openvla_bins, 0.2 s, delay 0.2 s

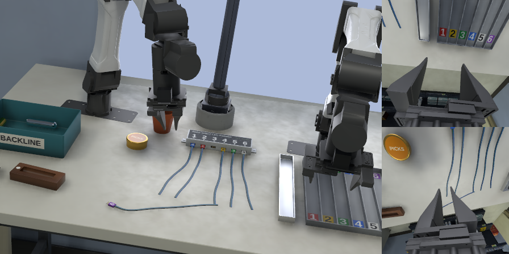R -45 -5 1406, 2 93 37, 100 1 -8, 22. L 274 105 1238, -9 88 47, 98 17 -14, 75. Camera 750, 10 -88 -46

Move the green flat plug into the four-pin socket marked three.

164 129 141 129 128 124 75 128 128 128 128 128 128 255
